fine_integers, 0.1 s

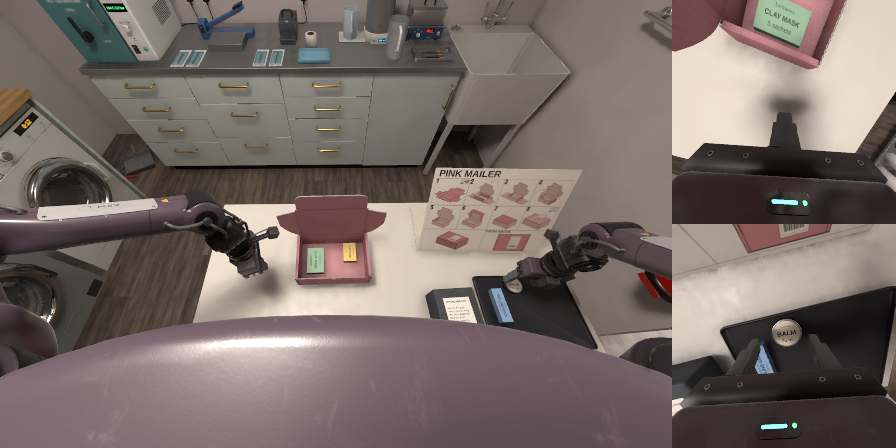R 335 -567 64, 0 1 -100, -14 -99 0, 70. L 363 214 113, 0 -13 -99, -96 -29 3, 0. Base. Head 0 60. Camera 121 -1 784, 50 0 -87, 0 -100 0
33531,-56683,6421,-31294,2138,71,7006,36319,21374,11290,24353,-18088,1282,0,0,0,0,14,10464

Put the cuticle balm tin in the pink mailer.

33684,-56678,4008,-31306,2140,49,7006,36390,21357,11266,24353,-18087,1273,0,-4,-6,-1,17,10459
